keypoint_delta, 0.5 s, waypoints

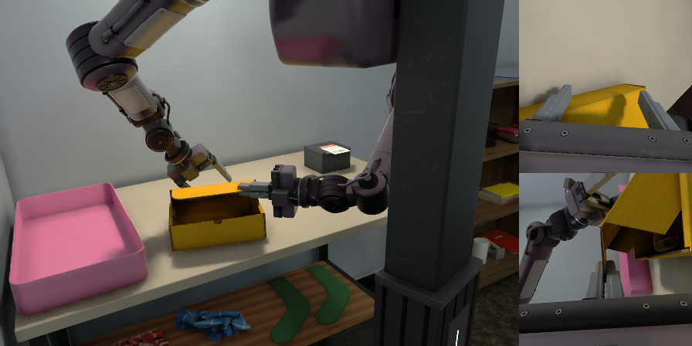R -52 352 890, -96 1 28, 2 100 4, 3. L -146 403 1044, 51 80 32, 85 -53 -3, 91. Base. Camera 500, -2 33 94, 100 5 0

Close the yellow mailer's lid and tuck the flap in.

R522515544495482457491490460 L494480504501500501501500501 B500500500
